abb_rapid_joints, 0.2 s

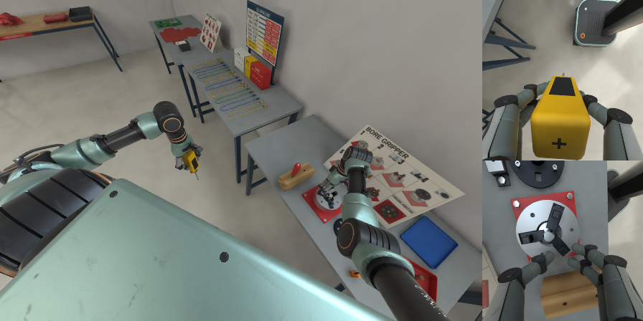R joints 37 -3 50 -1 -95 -136, 570 -199 115, -15 3 -99, -74 67 13, 22, tips 0 -21 145, 12 22 147, -12 14 145. L joints -11 66 128 64 -96 34, 353 374 279, 0 -1 -100, -100 0 0, 36, tips 0 26 145, 12 -27 147, -12 -27 146. Torso joints 930. Base. Camera 118 33 829, 50 24 -83, 43 -90 0
T_ROB_R: MoveAbsJ [37.4,-3.2,49.7,-0.6,-95.5,-136.0], vmax, fine, tool0;
T_ROB_R: g_MoveTo 21.7;
T_ROB_R: Set_thumb [0.0,-20.7,145.2];
T_ROB_R: Set_index [11.5,21.7,146.7];
T_ROB_R: Set_middle [-11.5,14.5,145.0];
T_ROB_L: MoveAbsJ [-10.6,65.7,128.3,64.4,-95.9,34.4], vmax, fine, tool0;
T_ROB_L: g_MoveTo 35.8;
T_ROB_L: Set_thumb [0.0,26.1,144.9];
T_ROB_L: Set_index [11.5,-26.8,146.7];
T_ROB_L: Set_middle [-11.5,-26.9,146.4];
Set_torso [930.4];
Set_base [0.0,0.0,0.0];

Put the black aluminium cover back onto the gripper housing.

T_ROB_R: MoveAbsJ [31.4,-0.3,61.4,2.2,-99.6,-123.2], vmax, fine, tool0;
T_ROB_R: g_MoveTo 36.3;
T_ROB_R: Set_thumb [0.0,-27.7,145.2];
T_ROB_R: Set_index [11.5,26.7,146.7];
T_ROB_R: Set_middle [-11.5,25.5,146.0];
T_ROB_L: MoveAbsJ [-10.5,65.8,128.5,64.5,-96.0,34.6], vmax, fine, tool0;
T_ROB_L: g_MoveTo 20.6;
T_ROB_L: Set_thumb [0.0,1.2,135.6];
T_ROB_L: Set_index [11.5,-5.8,140.4];
T_ROB_L: Set_middle [-11.5,-6.0,140.3];
